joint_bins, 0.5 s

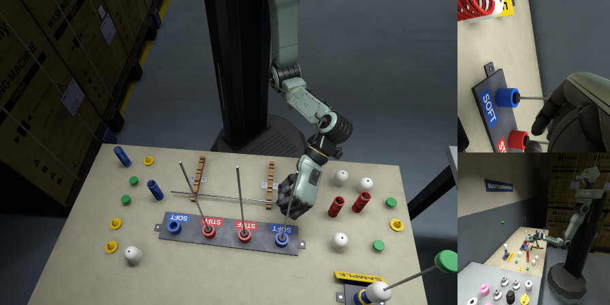R joints 22 8 105 -45 -79 -5, 488 -354 101, -40 -57 -72, 80 -60 3, 2, tips 22 41 129, 24 72 131, 8 52 90, -13 49 79. Torso joints 578. Base. Camera 712 -630 888, -48 28 -83, 60 79 -8

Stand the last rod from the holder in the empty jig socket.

173 114 156 206 125 124 5 128 128 128 128 128 128 128 128 128 128 128 128 128 128 128 128
